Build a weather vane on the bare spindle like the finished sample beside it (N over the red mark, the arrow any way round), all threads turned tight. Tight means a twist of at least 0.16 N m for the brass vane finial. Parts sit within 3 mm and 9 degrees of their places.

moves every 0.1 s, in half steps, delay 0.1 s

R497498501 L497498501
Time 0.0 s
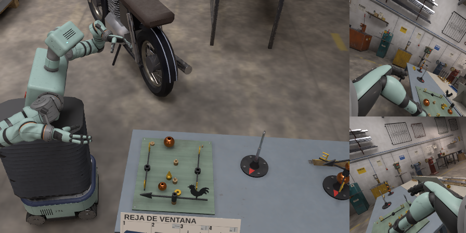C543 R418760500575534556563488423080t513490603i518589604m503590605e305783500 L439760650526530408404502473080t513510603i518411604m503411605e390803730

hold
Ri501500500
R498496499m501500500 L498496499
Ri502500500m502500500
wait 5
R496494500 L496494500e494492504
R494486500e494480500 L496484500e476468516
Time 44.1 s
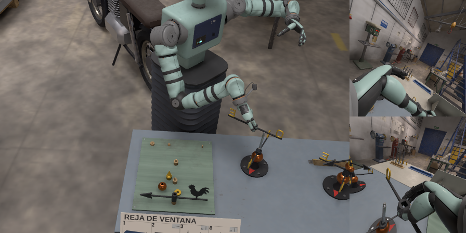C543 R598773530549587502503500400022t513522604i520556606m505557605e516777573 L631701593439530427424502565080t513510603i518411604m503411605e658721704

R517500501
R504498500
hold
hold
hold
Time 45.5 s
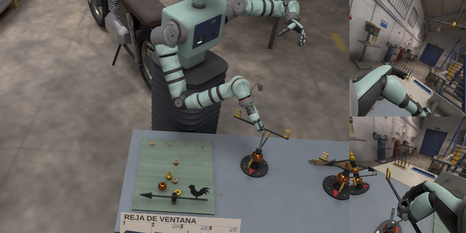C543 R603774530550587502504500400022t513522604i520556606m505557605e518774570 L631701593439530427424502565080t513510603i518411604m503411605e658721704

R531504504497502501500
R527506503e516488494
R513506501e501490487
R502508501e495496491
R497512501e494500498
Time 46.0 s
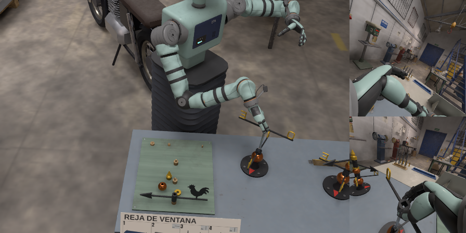C543 R609776530549587500503499400022t513522604i520556606m505557605e521772569 L632701593439530427424502565080t513510603i518411604m503411605e658721704

R496516500e492502499
R496518500
R497524501
R497532501
R496550500
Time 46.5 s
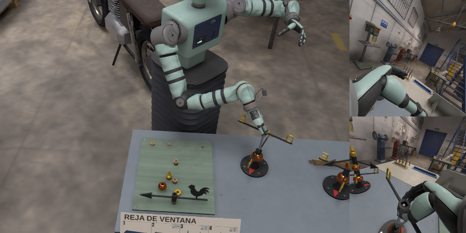C543 R609782531549587501503499400022t513522604i520556606m505557605e519773569 L631701593439530427424502565080t513510603i518411604m503411605e658721704

R496568500
R497572501501500498500e482508501
R497566503e487506501
R496546500e493504501
R496528500e497502501
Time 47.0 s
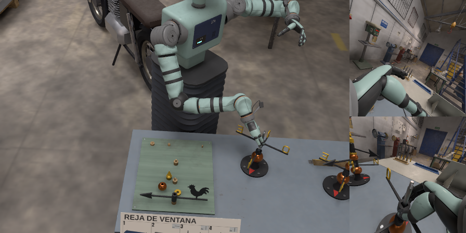C543 R609800531550587501503499400022t513522604i520556606m505557605e514776571 L631701593439530427424502565080t513510603i518411604m503411605e658721704

R497522501e499500502
R497518501
R497516501
R497514501
R496508500
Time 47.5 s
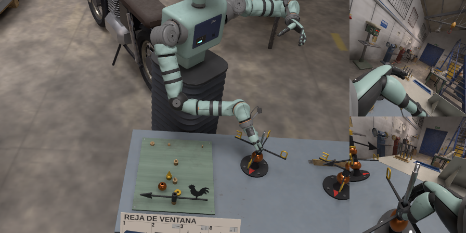C543 R609808530550587501503499400022t513522604i520556606m505557605e513776571 L631701593439530427424502565080t513510603i518411604m503411605e658721704

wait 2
Rt501512497i498492498m500495499
R497496501t500504499i499497499m500498499
Rt500499500i500501500m500501500
Rt500499500m500501500
Rt500498500i500502500m500502500
Rt500498500i500502500m500502500
Rt500497500i500503500m500504500
Rm500502500
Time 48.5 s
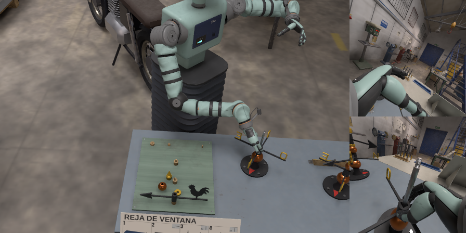C543 R609809531550587501503499400027t513519604i520559606m505559605e513777571 L631701593439530427424502565080t513510603i518411604m503411605e658721704

Ri500503500
hold
R496494500t500498500i500503499m500502500
R487480501t500497500i500503499m500503500
R476462501t500498500i500502500
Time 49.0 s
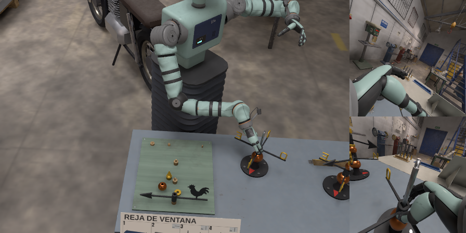C543 R608808531550587501503499400034t513516604i520563605m505562605e513777571 L631701593439530427424502565080t513510603i518411604m503411605e658721704

R458446497500502500500t500494500i500506500m500507500e471504492
R438442493500504500500
R418466483500506500500m500504500
R404494475500510500500
R399508472500514500500t500499500e422508506
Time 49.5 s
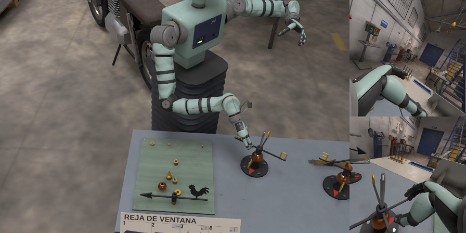C543 R592798528550587499500499400046t513510604i520569605m505569605e502779571 L631701593439530427424502565080t513510603i518411604m503411605e658721704

R396512473502514501500e419502507
R396514473502512501500e419500511
R399516472500512500500e421496512
R399518472499514502500e423492513
R399518472499514502500e424486516
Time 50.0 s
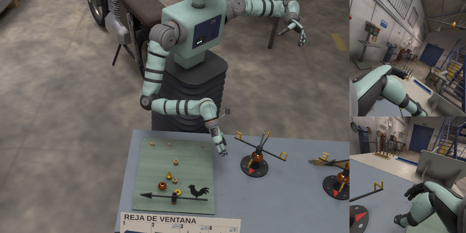C543 R564802520550587493487500401047t513509604i520569605m505569605e479780574 L631701593439530427424502565080t513510603i518411604m503411605e658721704

R399520472500514500500e427482519
R401522473500512500500e429480520
R401522473500512500500e433478520
R401524473500514500500e439476520
R400524475500514500500
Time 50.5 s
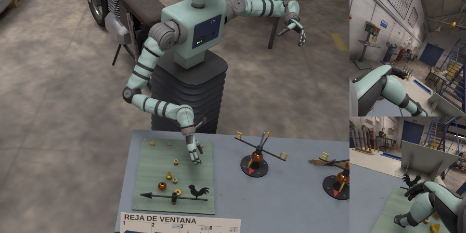C543 R536808512549587487475500403047t513509604i520569605m505569605e459774579 L631701593439530427424502565080t513510603i518411604m503411605e658721704

R402522476500512500500
R401522473499512502500
R402522474499512502500e457472514
R402524476500512500500e460470512
R402526474500512500500e469476513
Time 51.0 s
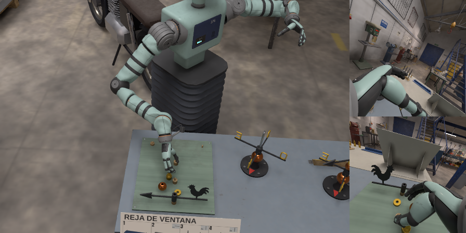C543 R508816504546587482464500407047t513509604i520569605m505569605e444767585 L631701593439530427424502565080t513510603i518411604m503411605e658721704

R410528473500512500500e481484509
R423532476500512500500e491494505
R453532482499510502500e504506500
R485528489499506502500
R499516493
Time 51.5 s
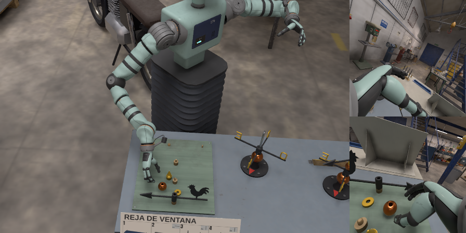C543 R489825498545587478455500411047t513509604i520569605m505569605e440763587 L631701592439530427424502565080t513510603i518411604m503411605e658721704

hold
R499498502
hold
hold
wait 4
R502496501
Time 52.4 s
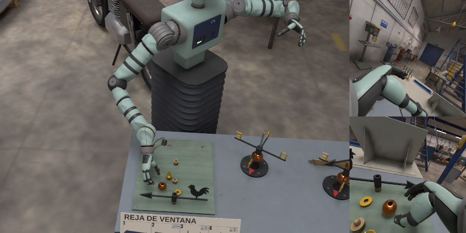C543 R489827497544587478454500411047t513509604i520569605m505569605e441765586 L631701592439530427424502565080t513510603i518411604m503411605e658721704

hold
R501496503
hold
hold
R515506495498502499500
R531518489
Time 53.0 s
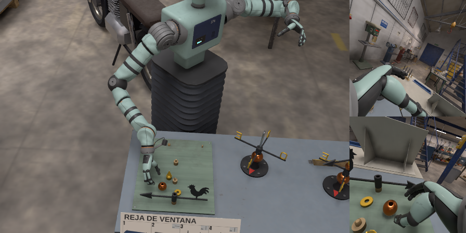C543 R490827497544587477454500411047t513509604i520569605m505569605e441765586 L631701592439530427424502565080t513510603i518411604m503411605e658721704

R531530487
R526534489t500502500i500498500m500498500
R518526493t500505500
R512516497t500502500
R504506500t500506500i500497500m500497500
